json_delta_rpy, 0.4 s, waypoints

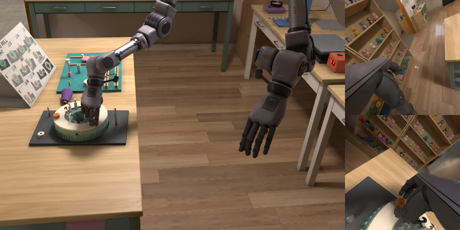R 597 -261 91, 8 -6 -99, 77 63 2, 32, tips 16 23 124, 23 71 125, 5 71 125, -11 40 66, -27 38 59. L 592 424 327, 0 0 -100, -100 0 0, 96, tips 15 12 123, 26 -105 124, 5 -106 125, -16 -106 122, -40 -102 103. Base. Camera 1398 749 947, -66 -51 -55, -62 78 3

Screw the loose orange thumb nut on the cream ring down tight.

{"right": {"position": {"x": 1.0, "y": -0.9, "z": -1.9}, "rotation": {"roll": 0.0, "pitch": 0.0, "yaw": -0.6}, "grip": 0.24, "thumb": {"thumb_x": -0.6, "thumb_y": 4.1, "thumb_z": 0.0}, "index": {"index_x": -0.1, "index_y": -6.0, "index_z": 0.0}, "middle": {"middle_x": 0.0, "middle_y": -6.0, "middle_z": 0.0}, "ring": {"ring_x": 0.0, "ring_y": 0.0, "ring_z": 0.1}, "little": {"little_x": 0.2, "little_y": 0.1, "little_z": -0.5}}, "left": {"position": {"x": 0.3, "y": 0.0, "z": -0.9}, "thumb": {"thumb_x": 0.0, "thumb_y": -0.1, "thumb_z": 0.0}}, "base": {"forward": 0.0, "left": 0.1, "turn_left": 0.0}}
